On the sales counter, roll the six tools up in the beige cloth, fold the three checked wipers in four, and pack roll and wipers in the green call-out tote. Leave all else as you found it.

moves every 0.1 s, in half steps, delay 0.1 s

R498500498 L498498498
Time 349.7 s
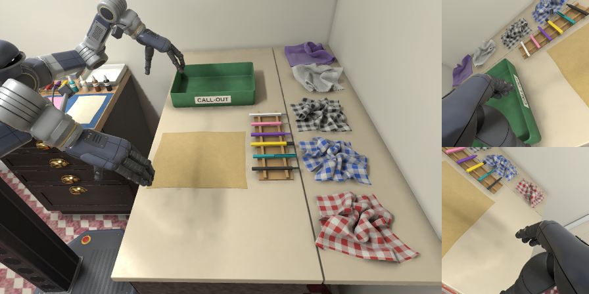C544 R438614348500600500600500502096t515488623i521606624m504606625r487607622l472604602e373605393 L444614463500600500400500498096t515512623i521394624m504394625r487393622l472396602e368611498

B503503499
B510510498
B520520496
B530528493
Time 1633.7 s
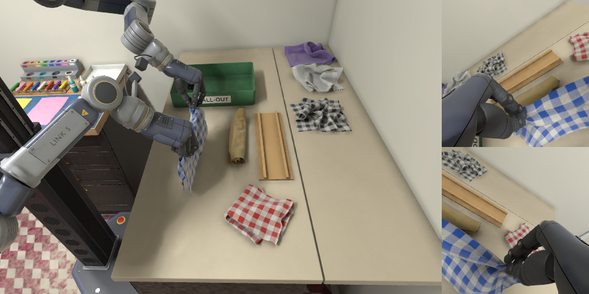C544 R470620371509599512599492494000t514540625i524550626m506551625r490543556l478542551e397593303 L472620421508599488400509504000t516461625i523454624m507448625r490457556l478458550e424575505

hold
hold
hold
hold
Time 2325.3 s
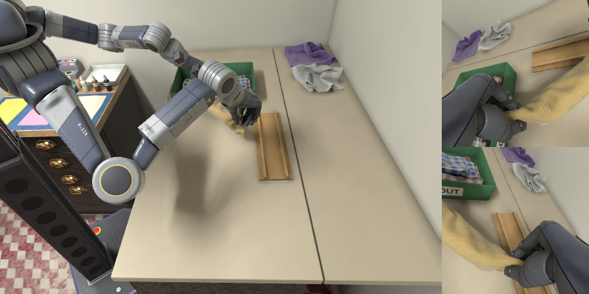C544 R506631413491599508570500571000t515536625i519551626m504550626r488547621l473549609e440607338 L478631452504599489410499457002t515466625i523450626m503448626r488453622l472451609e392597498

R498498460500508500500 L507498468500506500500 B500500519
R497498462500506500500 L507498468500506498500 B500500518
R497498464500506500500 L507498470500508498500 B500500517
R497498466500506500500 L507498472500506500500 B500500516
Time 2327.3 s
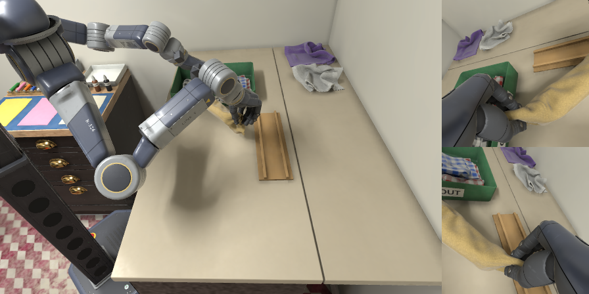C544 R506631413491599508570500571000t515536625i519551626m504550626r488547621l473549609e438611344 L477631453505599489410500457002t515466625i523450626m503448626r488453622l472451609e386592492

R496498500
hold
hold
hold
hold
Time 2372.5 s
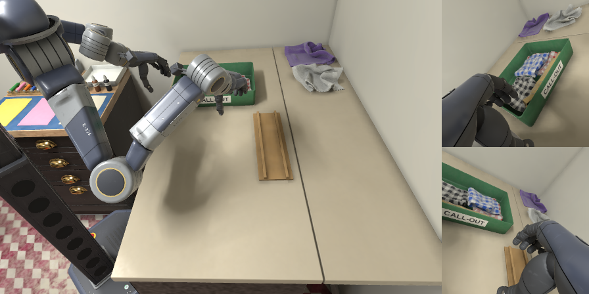C544 R497620422501597523543479588070t515504624i521589625m504589625r488590622l472591609e435614345 L439619456520598510440520423070t515496624i521411625m504411625r488411622l472408608e381596498

done
